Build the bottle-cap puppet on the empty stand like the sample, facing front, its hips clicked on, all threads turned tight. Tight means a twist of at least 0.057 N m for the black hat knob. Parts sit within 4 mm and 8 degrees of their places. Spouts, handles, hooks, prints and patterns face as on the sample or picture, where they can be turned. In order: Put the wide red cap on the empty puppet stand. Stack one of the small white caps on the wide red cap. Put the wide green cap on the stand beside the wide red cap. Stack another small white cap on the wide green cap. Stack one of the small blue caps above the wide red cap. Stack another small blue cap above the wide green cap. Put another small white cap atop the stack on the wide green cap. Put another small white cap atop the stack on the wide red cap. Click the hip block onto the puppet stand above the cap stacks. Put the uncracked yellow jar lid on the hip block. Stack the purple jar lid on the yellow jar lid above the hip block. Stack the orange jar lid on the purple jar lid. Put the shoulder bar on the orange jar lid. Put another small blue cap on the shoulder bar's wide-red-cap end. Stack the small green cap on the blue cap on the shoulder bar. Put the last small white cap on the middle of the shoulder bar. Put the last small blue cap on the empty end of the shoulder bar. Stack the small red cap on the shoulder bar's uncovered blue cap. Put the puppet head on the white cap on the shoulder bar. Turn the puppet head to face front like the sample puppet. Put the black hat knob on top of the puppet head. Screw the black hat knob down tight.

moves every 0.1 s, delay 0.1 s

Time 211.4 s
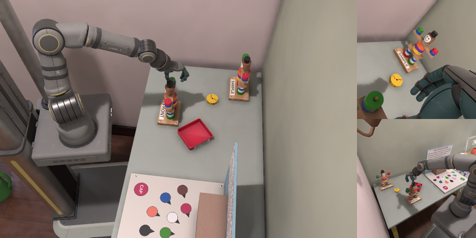C555 R499748469497600503597502523038t517512605i518563605m503563606e404670442

R510500482t493505499
R501500480t491500499
R493501483t493497500
R486501489t496495500
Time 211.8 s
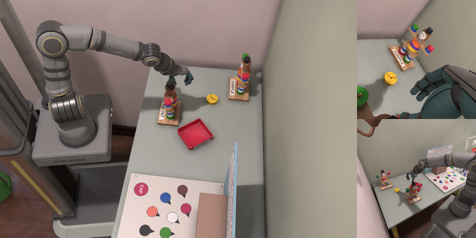C555 R502748464497600503597502523031t512520604i518563605m503564606e408670440

R483501495t498495500
R484500503t502496500
R487499509t503497501
R493500514t504498501
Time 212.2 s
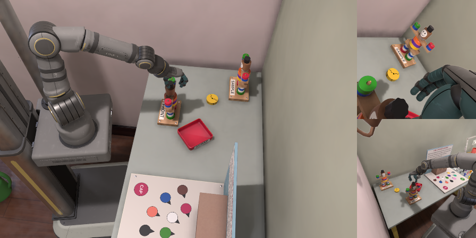C555 R496748463497600503597502523036t509515604i518563605m503564606e403669439

R500500517t505499501e499503511
R508500515
R514500511t504503500
R518500503t502505500
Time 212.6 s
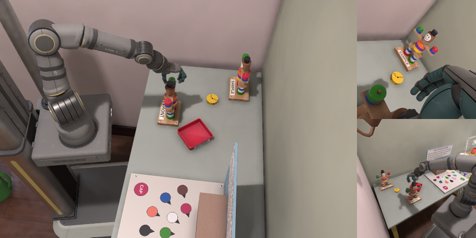C555 R496748468497600503597502523041t514510605i518563605m503564606e402670442

R519500495t499506499
R515500487t497506499
R509500482t494504499
R501500480t493501500
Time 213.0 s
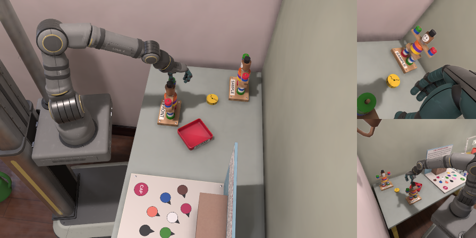C555 R502748467497600503597502523032t518519604i518563605m503564606e407671442

R493500482t493497500
R486501488t495494501
R483501495t497493501
R484500503t499493501
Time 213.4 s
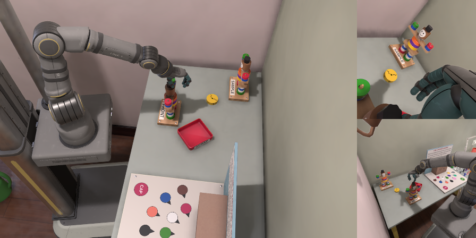C555 R499748462497600503597502523032t510519604i518563605m503564606e406669438

R487500510
R493500515t502496500
R500500517t503498500
R508500514t504500500
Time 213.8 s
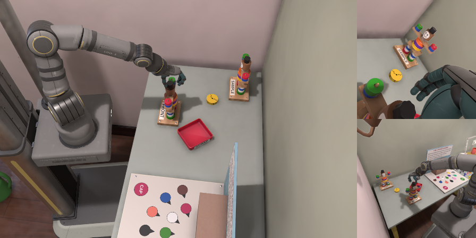C555 R495748465497600503597502523040t509511604i518563605m503564606e401670440

R514500510t504503500
R518500503t503505500
R519500495t501507500
R515500487t498508500
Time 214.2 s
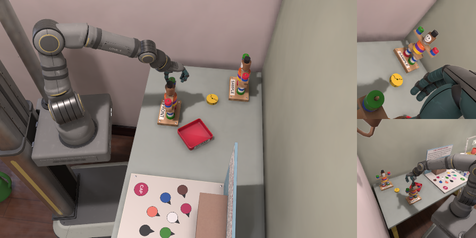C555 R499748469497600503597502523041t517510605i518563605m503564606e405670442

R509500481t495507500
R501500480t492503500
R493500481t491498500
R485501485t494495500
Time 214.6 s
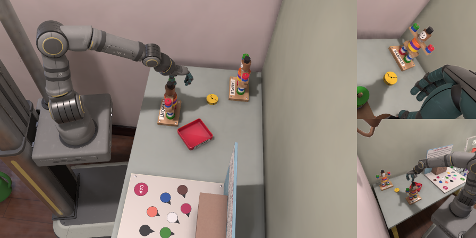C555 R502748464497600503597502523029t514522604i518563605m503564606e408670440

R480501490t496493500
R479503501t500494500
R480504510t502497500
R487504511
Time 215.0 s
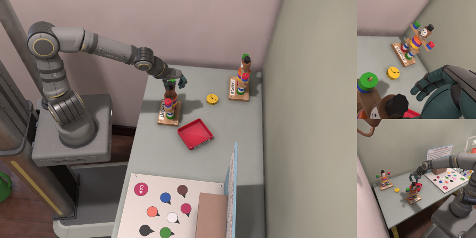C555 R495749462497600503597502523036t510515604i518563605m503564606e402669438

Rt502500500
hold
hold
R500498499498500499500
R499497500497497497500
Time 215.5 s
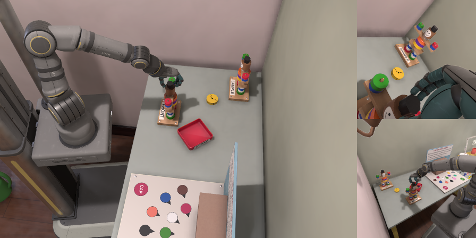C555 R493750464497600503597502523036t512515604i518563605m503564606e399670440

R499496500497481497500
R500498500499462498500
R501501498500447500500
R502503498500442501500
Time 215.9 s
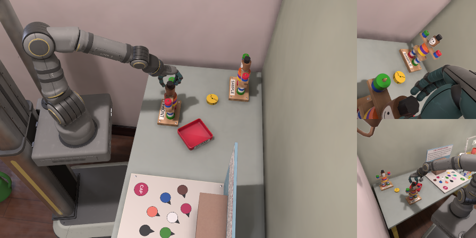C555 R492748464500600500591500541036t512515604i518563605m503564606e400669435

R502501499500440500500
R501500499500440500500
R501499499501440499500e550511470
R501500499501441500500
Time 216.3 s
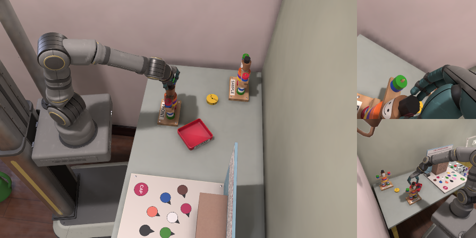C555 R492749464499600499543501590036t512515604i518563605m503564606e415669424

R501499499501441500500
R500500499500442500500
R500500499500442500500
R500500499500445500500
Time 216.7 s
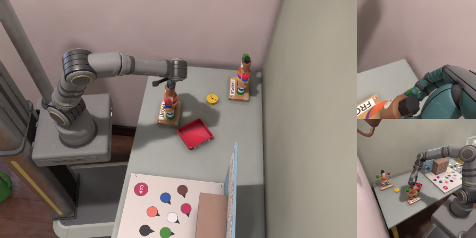C555 R492749464500600500473500596036t512515604i518563605m503564606e433675415

R501500499500461501500
hold
hold
Rt501502500i500498500m501496499
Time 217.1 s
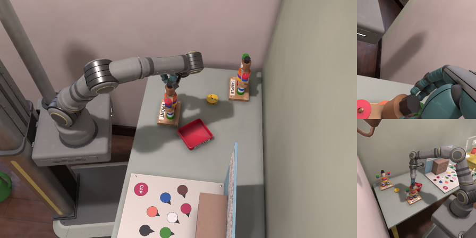C555 R493749464500600500429500571036t512515604i518563605m503564606e445683415

R499500500500500500500t501504500i500495500m501494499
Rt500504500m500495500
Rt500504500i500495500m500496500
R500499499t500503500i500495500m500496500
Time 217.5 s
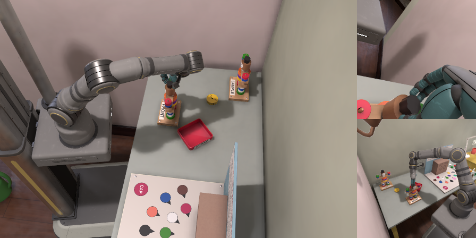C555 R492749464499600500429500570031t513517604i518560605m504560605e445683415

Rt500503500m500495500
Rt500503500i500501500m500496500
Rt500503500i500501500m500501500
Rt500504500m500501500
Rt500501500i500497500m500498500
R500500500500504500500t500502499i500496499m500496499
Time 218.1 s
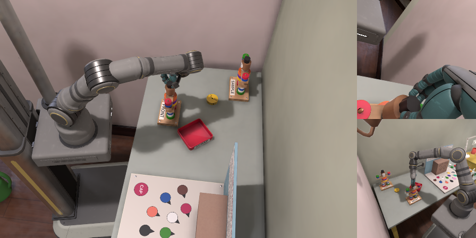C555 R492749464500600500429500570023t513522604i518558606m503557606e445683415

R500500500500522500500
R501500500500542500500t500503499i500496499m500496499
R500499499500558500500i500497500
R501499499500564500500
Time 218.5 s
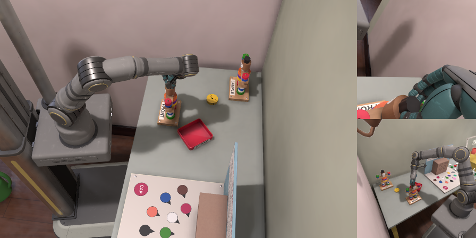C555 R492749464499600500453500588021t512522604i518556605m503555605e441680414

R501499499500565500500t501504500
R501500499499565500500
R500500499499565500500t503504500i499498499
R500500499499565499500
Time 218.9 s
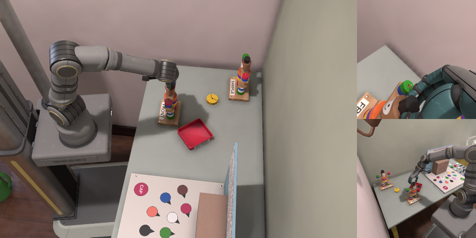C555 R492749464499600500528501596020t511522604i518555606m503554605e422670419

R501500498500563499500
R502499498500562499500e456502537
R501498499501562499500
R501498500500561499500
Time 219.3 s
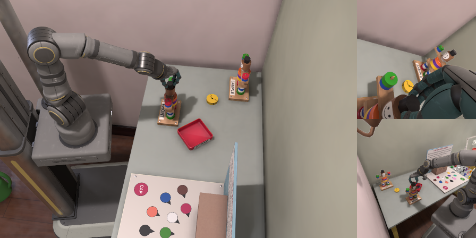C555 R492749464499600500587501550020t512523604i518556605m503555606e405668430

R500501500500545500500
R501502499500525500500
hold
hold
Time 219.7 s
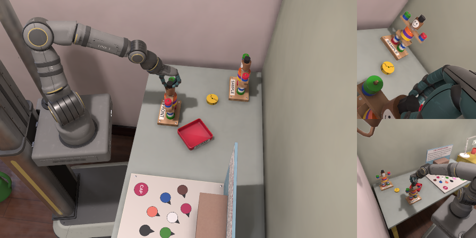C555 R492749464500600500600500504020t511522604i518556605m503554605e394674450

hold
R500499500500514501500
R500499500500529501500t504508498i500495499e488534550
R500500500500541500500t504513496i500492498m500497499
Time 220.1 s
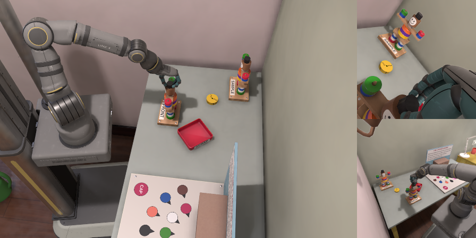C555 R492749464500600500600500495020t512522605i518556605m503553605e393675452

R501501500500541500500t504510497i499493498
R501501499500529500500t505511497i499492498
R501501499500516500500t508512497m500495498
R500500498500505500500t510514496i499492498
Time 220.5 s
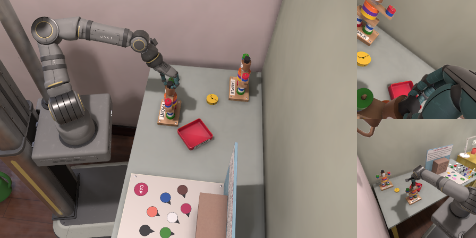C555 R492749464500600500589500454018t507523604i519554605m503554605e390691472

Rt511514496
Rt512514496i498491497
R501500499
R501499499
R501497499
hold
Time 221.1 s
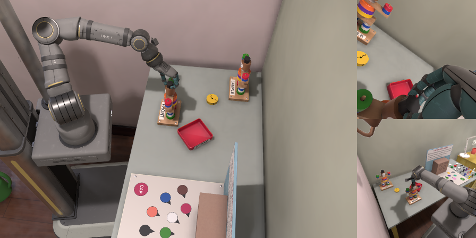C555 R492749464500600500588500453018t508524604i519555605m503553605e390692473

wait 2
Rt506507499i499495499m500498500
Rt499500500i500499500m500499500
Rt500499500i500501500m500501500
Rt500499500i500502500m500502500
Rt501498500i500502500
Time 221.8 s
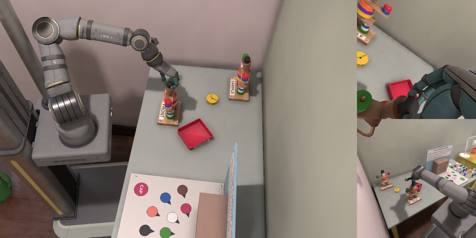C555 R492749464500600500588500453021t508521604i519556605m503554606e390692473

Rt501498500i500503500m500503500
Rt502492500i499508500m500509500
Rt503494500i499507500
hold
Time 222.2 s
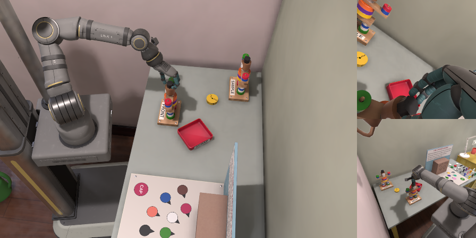C555 R492749464500600500588500452031t509517604i519562605m503560606e390692473

Rt502498501m501503500
hold
Rt501500500
Re501494495
Re503483486
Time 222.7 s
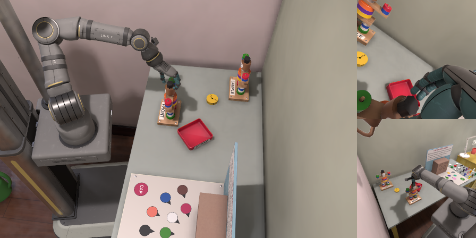C555 R492749464500600500588500452038t512514605i518565605m504565606e390692473

Rt501500500e506473476
Re508470470
Re510472469
Re512474468
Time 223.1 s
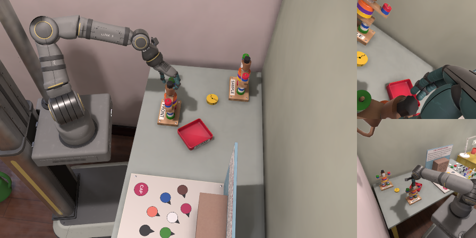C555 R492749464500600500588500452038t513514604i518565605m504565606e392685466

R501498499e512477469
R501491499e508483475
R500480499
R497467498
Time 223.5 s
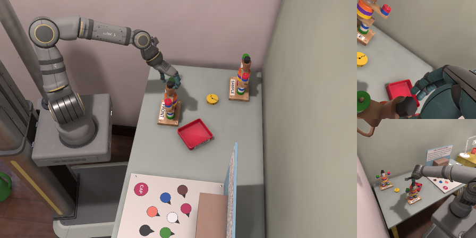C555 R492747464500600500588500452038t513514604i518565605m504565606e396677456

R493458496
R486454493e481495481
R480455491e478494475
R478462490e479495475
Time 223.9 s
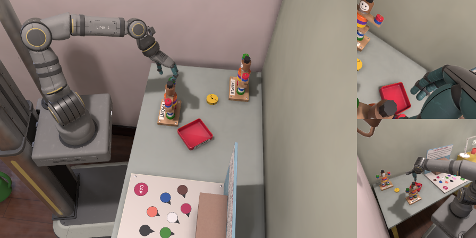C555 R489733463500600500588500452038t513514604i518565605m504565606e392675450

R481472491e484497480
R489484494e490499488
hold
hold
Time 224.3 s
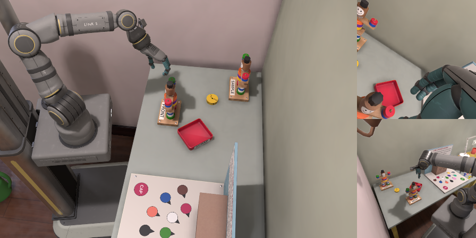C555 R483724460500600500588500452038t513514604i518565605m504565606e386673443

hold
hold
hold
hold
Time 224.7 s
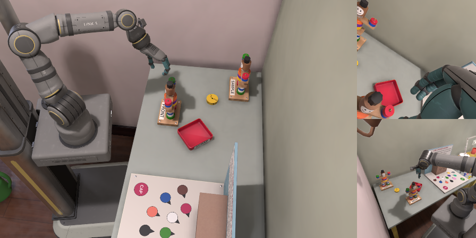C555 R483724460500600500588500452038t513514604i518565605m504565606e386673442

hold
hold
hold
hold
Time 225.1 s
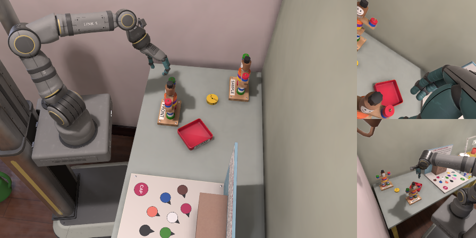C555 R483724460500600500588500452038t513514604i518565605m504565606e386673442

done
